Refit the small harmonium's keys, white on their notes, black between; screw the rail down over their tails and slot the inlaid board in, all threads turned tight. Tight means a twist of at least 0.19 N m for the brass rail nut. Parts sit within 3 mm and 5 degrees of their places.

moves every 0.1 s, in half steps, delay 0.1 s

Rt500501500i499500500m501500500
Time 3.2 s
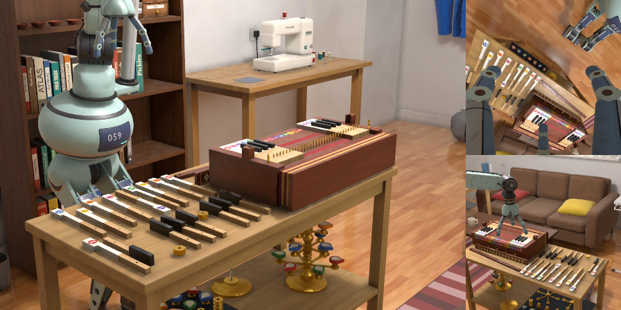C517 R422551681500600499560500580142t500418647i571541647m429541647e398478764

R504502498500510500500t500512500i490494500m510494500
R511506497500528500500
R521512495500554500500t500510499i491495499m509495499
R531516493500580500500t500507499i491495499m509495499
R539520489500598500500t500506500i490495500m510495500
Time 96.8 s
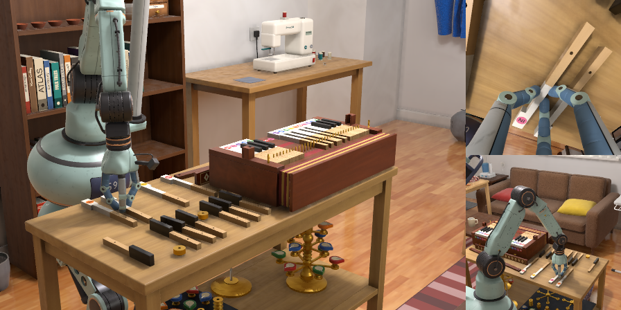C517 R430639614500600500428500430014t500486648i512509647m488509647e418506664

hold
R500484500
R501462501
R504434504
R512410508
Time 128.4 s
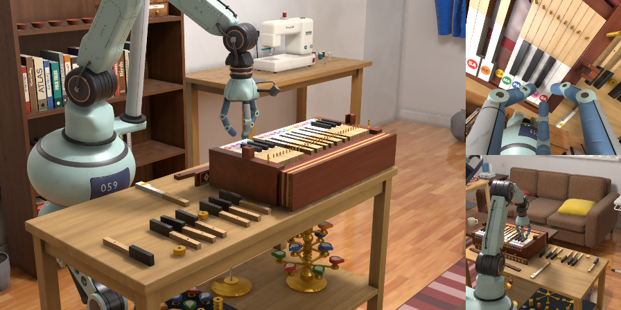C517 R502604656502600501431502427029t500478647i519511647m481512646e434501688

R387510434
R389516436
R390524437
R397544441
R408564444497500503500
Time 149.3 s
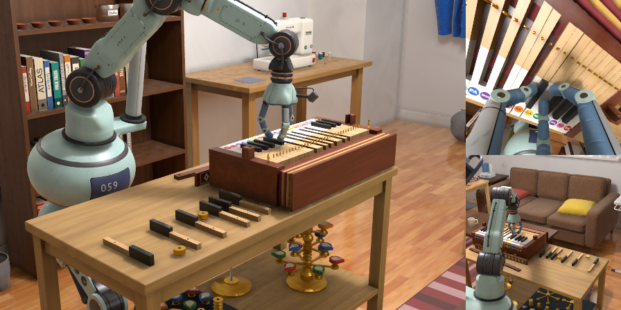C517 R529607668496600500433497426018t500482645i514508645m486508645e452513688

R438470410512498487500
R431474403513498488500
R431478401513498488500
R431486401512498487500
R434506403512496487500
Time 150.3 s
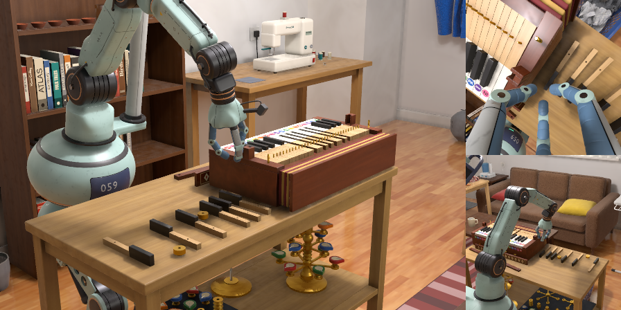C517 R499615625517597520438526426025t500480647i517510646m483510647e437514667

R499580501
R500554503
R501526501
hold
R500500500
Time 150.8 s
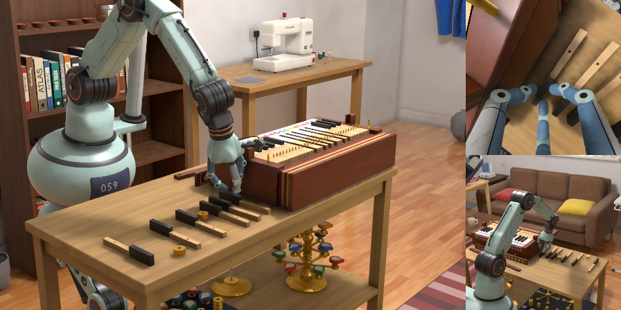C517 R499631625517597520438526426025t500480647i518510646m483510647e441519663

hold
hold
R499510499
R497522497
R499528499
R500526500
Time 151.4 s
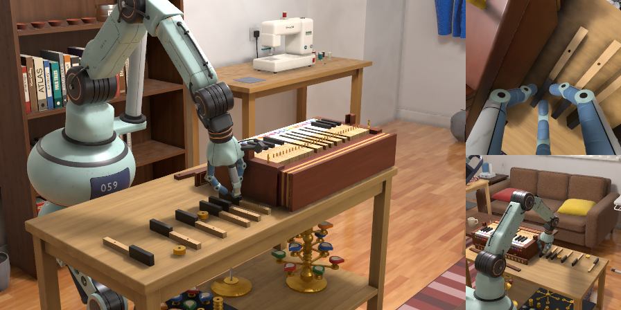C517 R498633624517597520438526426025t500480647i518510646m483510647e441520662

R500516500
hold
hold
hold
Rt500509500i496498500m504498500
hold
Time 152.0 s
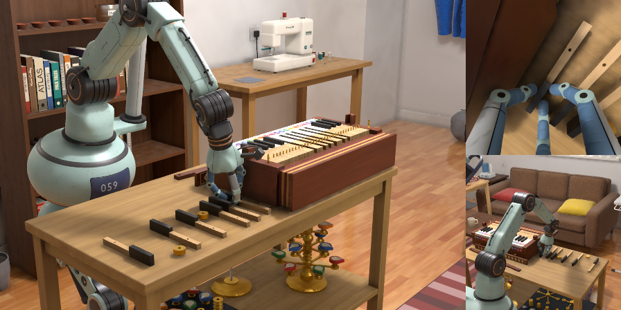C517 R498637624517597520438526426024t500480647i517510646m483510647e442521661

hold
Rt500509498i495496499m505496499
Rt500512496i494493498m506494498
Rt500515495i493491498m507492498
Rt500517492i493489497m507490497
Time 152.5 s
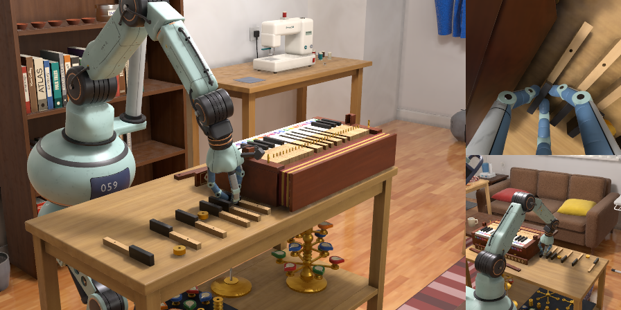C517 R498637624517597520438526426017t500486648i514510647m486510647e442521661

Rt500518490i493488495m506488495
Rt500519487i493486493m506486493
hold
hold
hold
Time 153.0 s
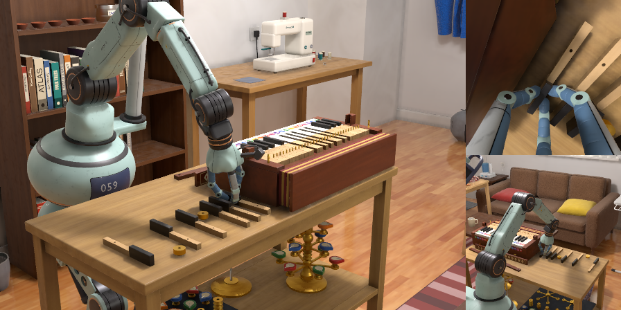C517 R498637624517597520438526426015t500486647i513509647m487509647e442521661

R500484500
R500462500
R500432500
R500406500
R500388500
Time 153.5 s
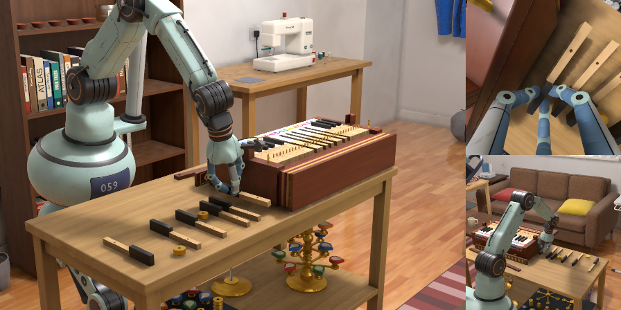C517 R498629624517597520438526426015t500486647i513509647m487509647e440518664

R503382505
R519390527497502503500
R539412556496502507500
R556444579494502510500
R566474594491502513500
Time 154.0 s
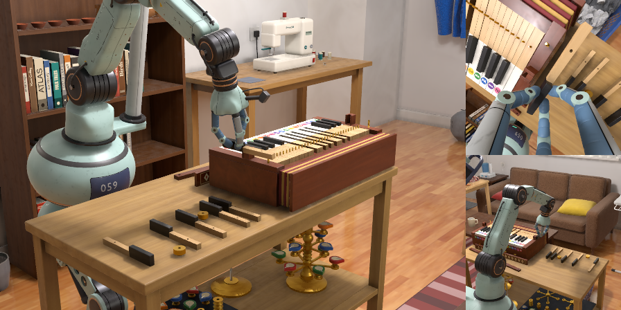C517 R504598633514598517437522426015t500486647i513509647m487509647e435506677

R571486604491502513500
R571490604494502513500
R571490604494504513500
R571494604492504512500
R568504598492502512500
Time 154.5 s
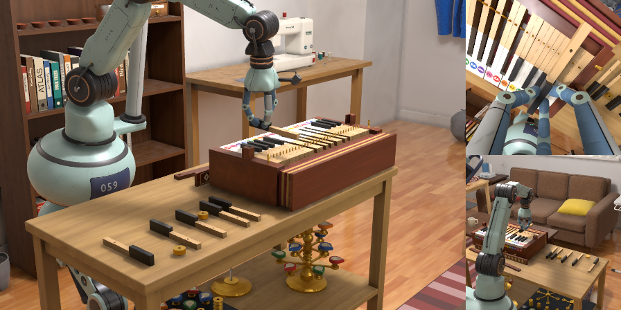C517 R521595657502599510433509426015t500486647i513509647m487509647e443508685

R560518586494502510500
R538534553497502506500
R517538523
R503526505500500500500
hold
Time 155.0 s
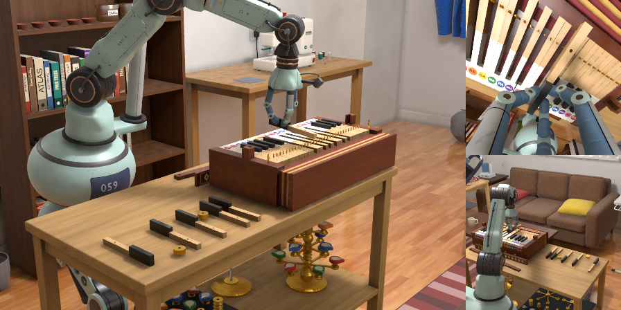C517 R534601675495600505432500427015t500486647i513509647m487509647e455516691

hold
hold
R500506500504502496500
R501514501505502494500
R500514500504502496500
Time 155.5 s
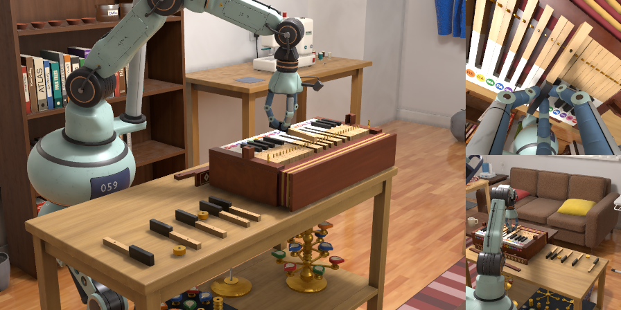C517 R534602676496600506431502427015t500486647i513509647m487509647e455516691

R500514500
R500512500
R500512500
R500508500
R500508500
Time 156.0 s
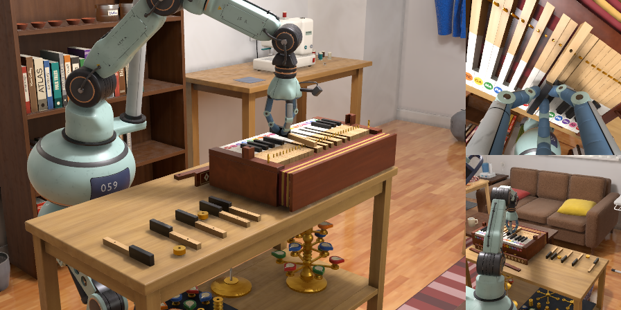C517 R534606676498600508431504428015t500486647i513509647m487509647e455516690

R500508500500498500500
R500510500500494500500
R499516501496498496500
R497520503491502492500
R497512500495500493500
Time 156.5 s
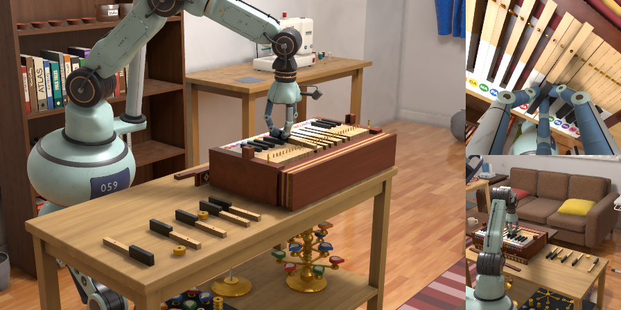C517 R534609676499600507432504427015t500486647i513509647m487509647e456516690

R499504499500496497500
hold
hold
hold
Rt500501500i500499500m500499500
Rt500499500i499500500m501500500
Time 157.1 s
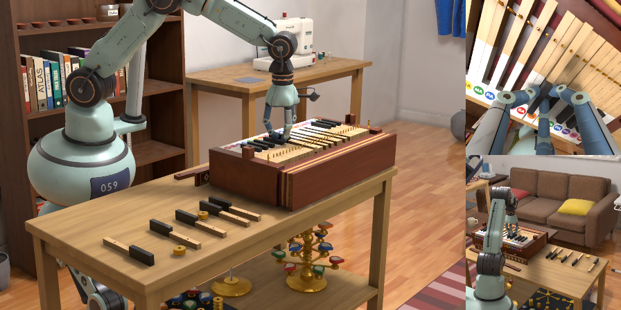C517 R534611676502600505433505426015t500486647i513509647m487509647e454515690

Rt500498500i502501500m498501500
Rt500497499i504501499m496502499
Rt500495499i506502499m494502499
Rt500495499i505501499m496501499
Rt500497500i503500500m498500500
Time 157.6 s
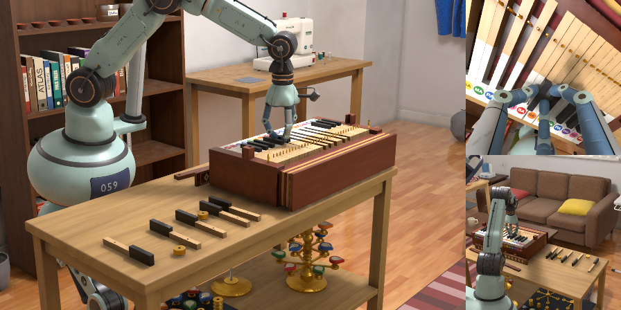C517 R534611676502600505433505426023t500481647i516511647m483511646e454515690

Ri501499500
Rt500501500i500499500
R501500501t500501500m500499500
hold
hold
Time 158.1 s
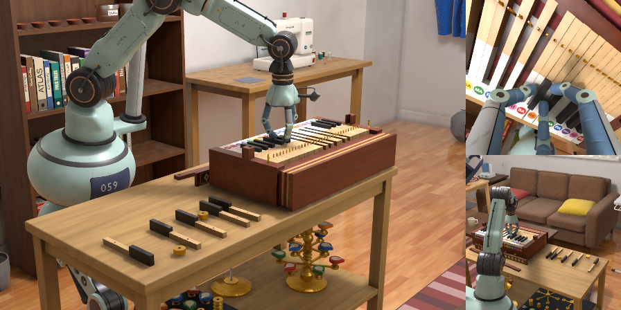C517 R534611676502600505433505426027t500479646i519511647m481511646e454515691

hold
R499480501t500498500i501500500m499501500
R497456497500498500500
R489428482499488499500
R477416463499474499500
